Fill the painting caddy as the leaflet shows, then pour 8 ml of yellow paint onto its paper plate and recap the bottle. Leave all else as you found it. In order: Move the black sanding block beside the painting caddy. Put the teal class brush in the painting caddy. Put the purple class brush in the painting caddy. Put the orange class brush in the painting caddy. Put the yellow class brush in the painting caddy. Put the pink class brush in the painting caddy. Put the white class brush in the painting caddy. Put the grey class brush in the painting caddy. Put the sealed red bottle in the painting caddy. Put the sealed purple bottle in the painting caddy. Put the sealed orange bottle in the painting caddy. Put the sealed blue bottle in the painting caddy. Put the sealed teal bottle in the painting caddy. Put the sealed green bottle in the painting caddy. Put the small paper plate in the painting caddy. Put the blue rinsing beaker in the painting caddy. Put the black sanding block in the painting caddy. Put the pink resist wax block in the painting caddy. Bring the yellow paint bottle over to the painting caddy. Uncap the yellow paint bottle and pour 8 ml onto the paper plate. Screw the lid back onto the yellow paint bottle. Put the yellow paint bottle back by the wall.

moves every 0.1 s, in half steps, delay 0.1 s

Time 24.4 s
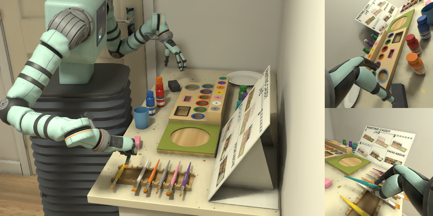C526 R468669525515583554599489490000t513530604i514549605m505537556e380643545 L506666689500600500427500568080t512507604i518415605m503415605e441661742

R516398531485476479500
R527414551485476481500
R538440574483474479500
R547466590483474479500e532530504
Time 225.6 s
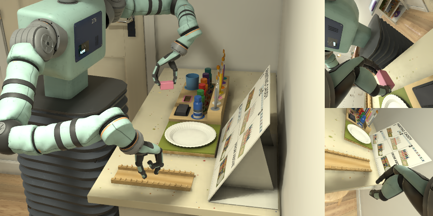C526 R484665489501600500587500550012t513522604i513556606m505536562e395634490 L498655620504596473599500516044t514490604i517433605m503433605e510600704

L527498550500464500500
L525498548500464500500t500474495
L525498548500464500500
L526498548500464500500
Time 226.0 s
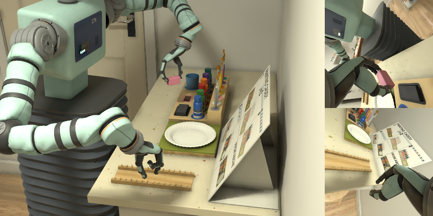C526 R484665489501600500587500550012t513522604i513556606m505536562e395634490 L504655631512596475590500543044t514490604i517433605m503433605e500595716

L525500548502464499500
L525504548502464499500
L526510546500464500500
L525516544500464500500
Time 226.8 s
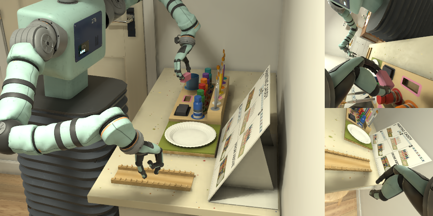C526 R484665489500600500587500550012t513522604i513556606m505536562e395634490 L516661650523596485554500584045t513490604i517433605m503433605e485584728

L504550509500464500500
L500550504502466499500e509514496
L498548501501476497500
L497542499499486498500
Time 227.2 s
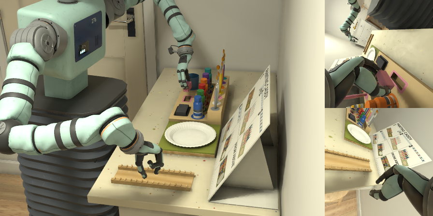C526 R484665489500600500587500550012t513522604i513556606m505536562e395634490 L518673653526596492529500596045t513490604i517433605m503433605e485587728

L496526500
L498506501500498500500
hold
hold
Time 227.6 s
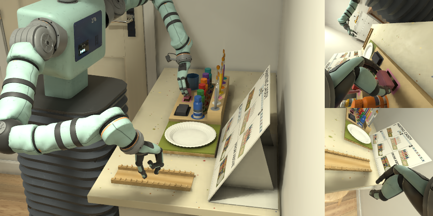C526 R484665489500600500587500550012t513522604i513556606m505536562e395634490 L518680653527596493523500597045t513490604i517433605m503433605e486591728

hold
hold
hold
L497498499
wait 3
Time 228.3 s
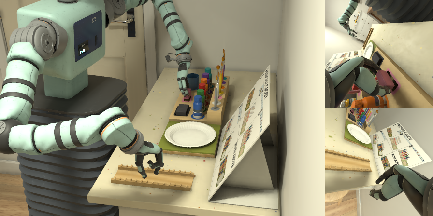C526 R484665489500600500587500550012t513522604i513556606m505536562e395634490 L518680653527596493523500597045t513490604i517433605m503433605e487591728

L497502499499498498500
L497508499499496498500
L497512499
L498510501t503474495m501509499
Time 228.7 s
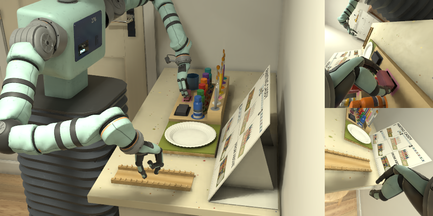C526 R484665489500600500587500550012t513522604i513556606m505536562e395634490 L518681653527596494521500598045t513490604i517433605m503433605e487592727

L499506503
hold
hold
hold
L498502501
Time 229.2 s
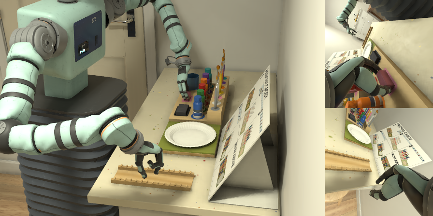C526 R484665489500600500587500550012t513522604i513556606m505536562e395634490 L518683653527596494521500598045t514490605i518433605m504433606e487593727

L498506501
L498508501
L498508501
hold
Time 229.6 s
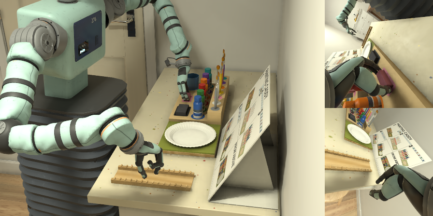C526 R484665489500600500587500550012t513522604i513556606m505536562e395634490 L518684653527596494521500598045t514490605i518433605m504433606e488595727

hold
hold
R500474504506502500500t500495500i500505500 L498500501t500486498i500508499m500504499
R502454512513506501500t500489500i500510500 L498502501t500499500i500500501m500501500
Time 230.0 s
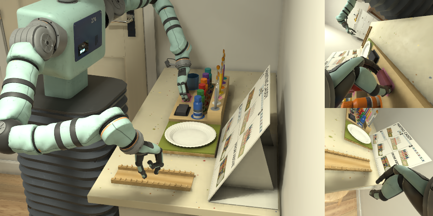C526 R484665489500600501587499549012t513522604i513557606m505536562e395634490 L518685653527596493521501598045t514490605i517434605m504433606e488595727

R505456524523510504500t500486500i500513500 L498500501t500501500i500499500m500499500
R507470536530514506500t500490500 Lt500501500i500498500m500498500
R511480541534514504500 L500498500t500501500i500497500m500497500
R511486545534514504500 L500492500t500501500i500496500m500497500
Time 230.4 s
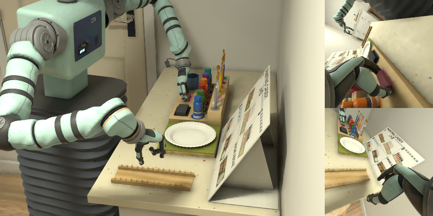C526 R486657496498598519591494541031t513509605i513569606m505537562e396631488 L517685653527596493521501598049t513494605i517433605m504431606e488595727

R509492546534514504500 L498466501t500506500i500490500m500493500
R509496546534514504500 L498434501500496500500t500505500i500493500
R509498548536516504500 L498412501500484504500t500503500
R509498548534516504500e504532518 L500398500496472508500t499500500
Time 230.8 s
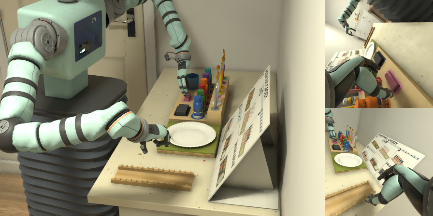C526 R489655507498590544595488528033t513508605i513570606m505537562e397633489 L518675653527596495518501598061t513498605i517424605m504425606e486589728

R509500546534514504500 L499394498495466510500
R509500546534514504500 L499394498495464510500
R509500548534514504500 L504394505497464510500t500499500
R509502548534514504500 L510398515497466510500
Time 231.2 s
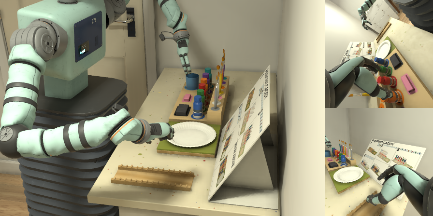C526 R491655518501576565598486514033t513508605i513570606m505537562e397640493 L518652653521598499492503600061t513498605i517424605m504424606e478573729

R509500548534516504500 L525410533495466510500
R509500548534516504500 L540426551495464510500
R510502550534514504500 L551452568495464510500
R508502550534514506500 L559474578495466510500
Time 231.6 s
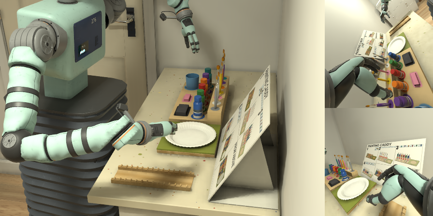C526 R494655529507556582599488499033t513508605i513570606m505537562e396646499 L525635662514599501466504594061t513497605i517424605m504424606e466561729

R508502550534516506500 L563488583497466510500
R510502550534516504500 L564494585497464510500
R508502550533514503500e496538551 L561496584497464510500
R507502548531514503500e494536551 L560498580499466509500
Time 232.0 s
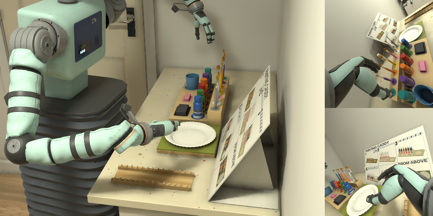C526 R497656540515534593599494486033t513508605i513570606m505537562e395653506 L539633680505600500442503581061t513497605i517424605m504424606e465560730

R506500538525512504500e494526541 L550498571500472506500
R504500526518508504500 L537498552500478504500
R500500513511504502500 L519498527501486502500
L505498507
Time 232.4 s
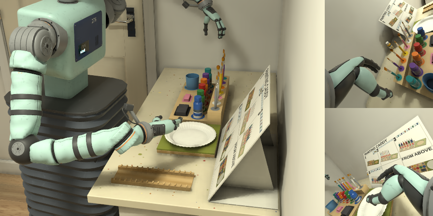C526 R499656548522518596597500478033t513508605i513570606m505537562e394659515 L549633693500600499427500569061t513497605i517424605m504424606e468563730

hold
hold
hold
hold
R497498499
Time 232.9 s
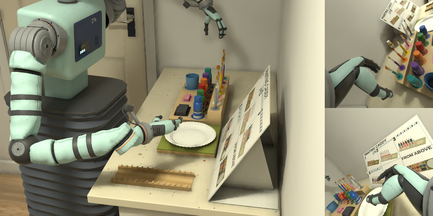C526 R499656548522517596597500477033t513508605i513570606m505537562e394660516 L549633694500600500427500568061t513497605i517424605m504424606e468563730

R497498497
hold
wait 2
Li501500500
Lt500503500i501497501m500498500
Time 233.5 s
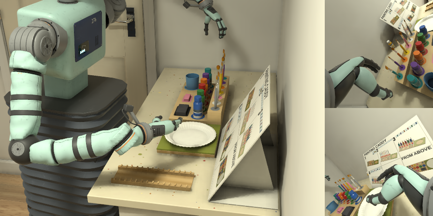C526 R499656548522517596597500477033t513508605i513570606m505537562e394660516 L549633694500600500427500568061t513497605i518424605m504424606e468563730

Lt500507500i502492500m500494500
Lt500511499i502491500m501489500
Lt500510499i502491499m501489500
Lt500507499i501494499
Lm501496499
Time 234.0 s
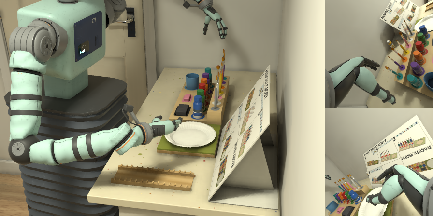C526 R499656548522517596597500477033t513508605i513570606m505537562e394660516 L549633694500600500427500568081t513509604i520412605m505413606e468563730

hold
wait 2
L511500472500504500500t500492501i500507501m500505500
L523504442500506500500t500486501i500512501m500510500
R497498499 L533508423500510500500t500485501i500514501m500513501
